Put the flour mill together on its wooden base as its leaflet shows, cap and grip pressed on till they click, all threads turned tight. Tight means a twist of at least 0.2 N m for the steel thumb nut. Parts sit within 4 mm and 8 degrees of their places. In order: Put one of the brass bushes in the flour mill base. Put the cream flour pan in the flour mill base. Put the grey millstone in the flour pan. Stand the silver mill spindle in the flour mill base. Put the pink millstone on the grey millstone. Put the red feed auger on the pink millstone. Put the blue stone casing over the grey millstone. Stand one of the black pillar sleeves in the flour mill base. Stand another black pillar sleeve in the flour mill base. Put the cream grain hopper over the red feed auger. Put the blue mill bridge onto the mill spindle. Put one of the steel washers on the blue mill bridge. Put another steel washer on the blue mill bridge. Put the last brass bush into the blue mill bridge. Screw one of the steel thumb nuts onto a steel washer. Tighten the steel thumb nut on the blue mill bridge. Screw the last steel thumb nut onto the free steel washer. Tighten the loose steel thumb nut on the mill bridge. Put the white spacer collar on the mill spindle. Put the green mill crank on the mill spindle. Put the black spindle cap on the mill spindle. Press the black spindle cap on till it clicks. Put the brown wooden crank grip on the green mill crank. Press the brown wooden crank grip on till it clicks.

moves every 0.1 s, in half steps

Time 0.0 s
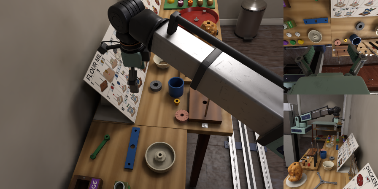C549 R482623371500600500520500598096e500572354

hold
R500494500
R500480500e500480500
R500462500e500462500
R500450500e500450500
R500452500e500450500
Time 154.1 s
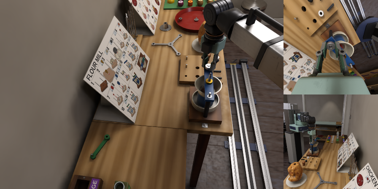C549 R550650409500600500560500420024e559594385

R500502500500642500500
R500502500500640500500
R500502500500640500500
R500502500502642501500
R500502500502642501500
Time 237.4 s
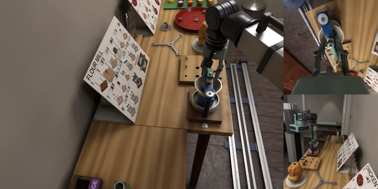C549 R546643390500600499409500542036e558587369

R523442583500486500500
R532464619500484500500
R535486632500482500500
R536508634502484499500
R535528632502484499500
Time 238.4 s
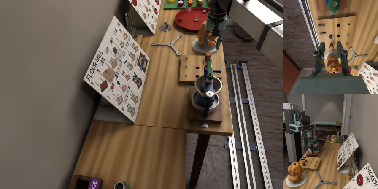C549 R559650437500600499402500522036e566593414

R514628549502492501500
R508626531502494501500
R504612518
R502574507
hold
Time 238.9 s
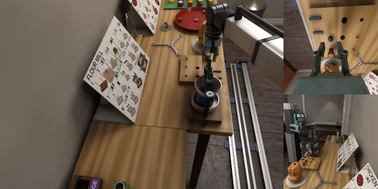C549 R561673444500600499402500518036e568615420

R500510500
hold
hold
R500518500
R500538500500498500500
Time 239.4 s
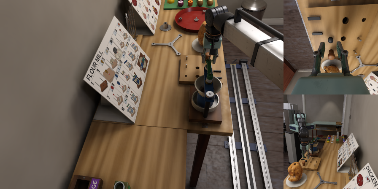C549 R561676444500600500402500518036e568616420

R500552500
R500548500
R500532500
R500516500
hold
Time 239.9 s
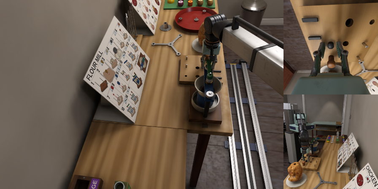C549 R561685444500600500401500517036e568624420

hold
hold
R500500500500500500475
hold
hold
hold
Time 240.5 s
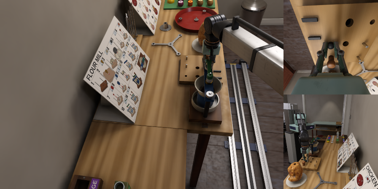C549 R561685444500600500401500517019e568624420

hold
hold
R500486500
R500460500
R499426496
R497396489
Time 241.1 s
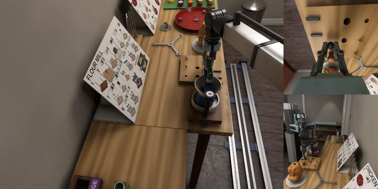C549 R561677444500600500401500517019e568619420

R495380480
R492374469
R489376458
R484382444
R482388431
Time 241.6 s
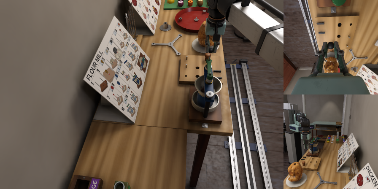C549 R559651436500600500401500517019e566596413

R478398419
R475410408
R472422397
R470436388
R470450382
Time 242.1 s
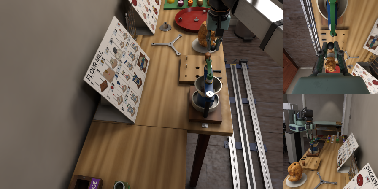C549 R554634418500600500401500517019e562580394

R467470379
R467490377
R472514391
R479536418
R486542451
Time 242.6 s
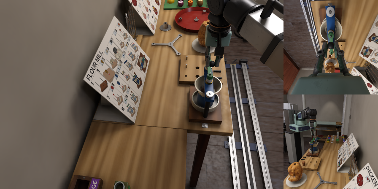C549 R547634392500600500401500517019e558579371

hold
R498512493
hold
hold
R500508500
R501514498
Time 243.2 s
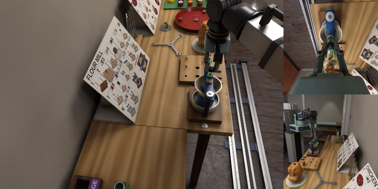C549 R547636391500600500401500517019e558583368

R501518498
R501518498
R500518500
R500518500
hold
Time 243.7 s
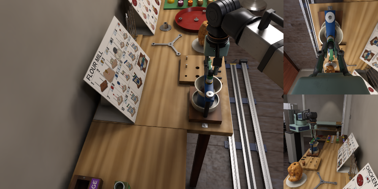C549 R547640390500600500401500517019e558586368

R500506500
hold
hold
R500502500500500500510
R500502500500500500508
hold
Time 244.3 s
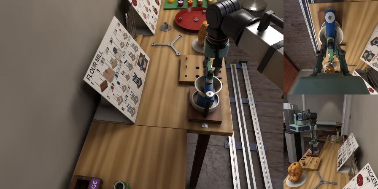C549 R547641390500600500401500517030e558587368

hold
R500492500
R500476500
R499470502
hold
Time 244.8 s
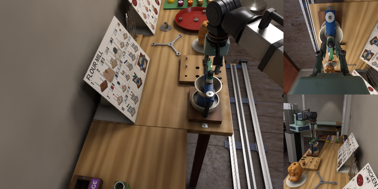C549 R547638390500600500401500517027e558584368

hold
hold
hold
R501500498500500500473
hold
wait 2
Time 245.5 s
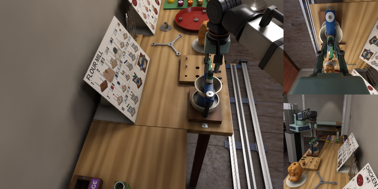C549 R547637390500600500401500517021e558583368

hold
hold
R500504500
R500514500
R500522500
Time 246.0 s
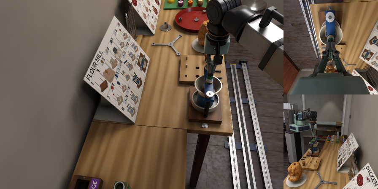C549 R547638390500600500401500517000e558584368

R500528500
R499530502
R498530501
R499522502
R499508502
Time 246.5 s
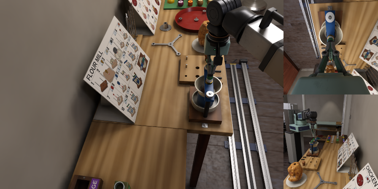C549 R547639390500600500401500517000e558585368

R499500502
hold
hold
hold
R500480508500506500540
R505462520500512500500
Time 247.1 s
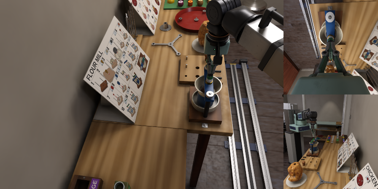C549 R547638391500600500402500518000e558584368

R512456553500524500500
R522470585500534500500
R528492611500538500500
R529512622500538500500
R531526622501536498500
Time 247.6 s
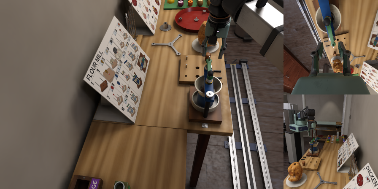C549 R551633408500600500408500539046e560579385

R529534622501534498500
R530542618500532500500
R529548616500532500500
R529554614502532501500
R528560611502532499500
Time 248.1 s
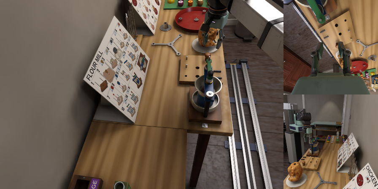C549 R557642433500600499420500561046e565587410

R527566607502530501500
R526574602500530500500
R523584591500530500500
R520592580500528500500
R515590558501524498500
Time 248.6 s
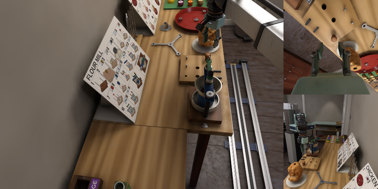C549 R562658454500600499436501577046e569601430

R508580538502518501500
R504554518502512501500
hold
hold
hold
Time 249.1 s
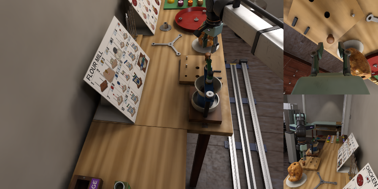C549 R563669459500600500443500582046e570610435

hold
R500522500
R500542500
R500558500
R500556500
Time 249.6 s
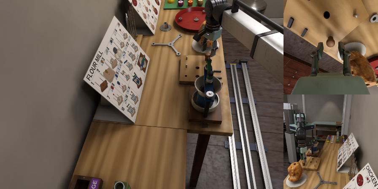C549 R563674459500600500443500582046e570615435

R500538500
R501520498
hold
hold
hold
R500500500500500500475
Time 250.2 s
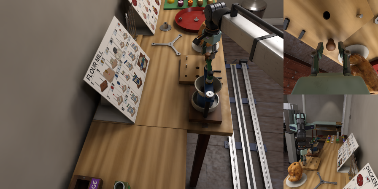C549 R564679459500600500443500582046e570619434

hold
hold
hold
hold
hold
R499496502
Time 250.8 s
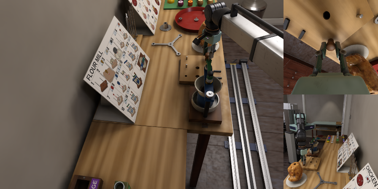C549 R564679459500600500443500582027e570619434

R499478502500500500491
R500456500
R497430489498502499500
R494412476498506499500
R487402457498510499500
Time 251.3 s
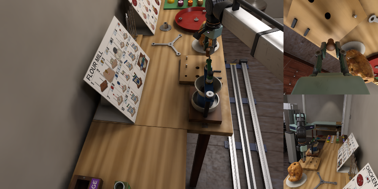C549 R563669457500600499444500583028e569610433

R483398439498512499500
R479400426498512499500
R476404419496512499500
R475408417496512499500
R476412415496512501500
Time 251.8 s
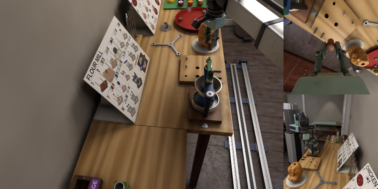C549 R559648443500600498451502587027e566592420

R475416410496512501500
R473418408498512501500
R474424406498514501500
R472432405496514501500
R477454417496514501500
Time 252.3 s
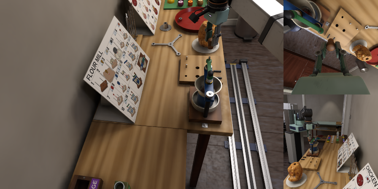C549 R553631423499600496460503592027e562577402

R482474435496514501500
R488492459
hold
hold
hold
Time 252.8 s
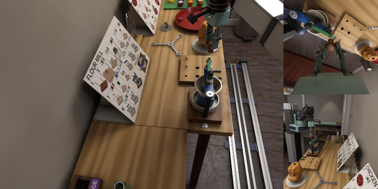C549 R551628414499600494466505594027e560575394

hold
R500518500
R500534500
R501540498
R500534500
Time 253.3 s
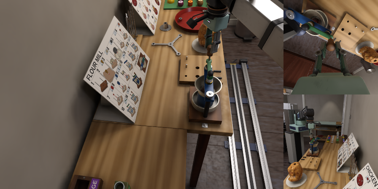C549 R551633414499600494466505594027e560578394

R500526500
R500524500
R500526500
R500528500
R500522500
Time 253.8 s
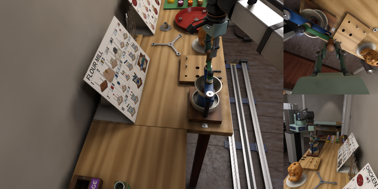C549 R551638414499600494466505594027e560583394

hold
hold
hold
R500502500500500500510
R500502500500500500509
hold
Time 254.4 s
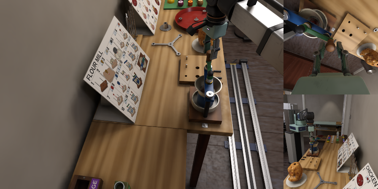C549 R551639414499600494466505594037e560585394

hold
R500496500501500498500
R500478500507500498500
R500462500511500497500
R500464500
